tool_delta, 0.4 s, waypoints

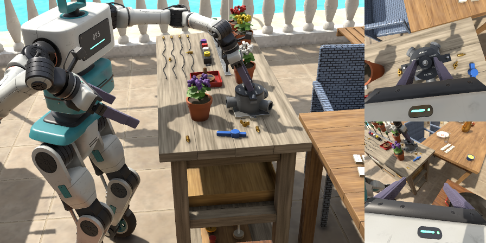R -194 590 1071, 59 66 46, 55 9 -83, 128. L 230 820 1659, 43 90 -2, -5 0 -100, 58. Base. Camera 932, -3 51 86, 100 5 0

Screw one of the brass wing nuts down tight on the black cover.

R500500500 L512509471498500505496 B500500500
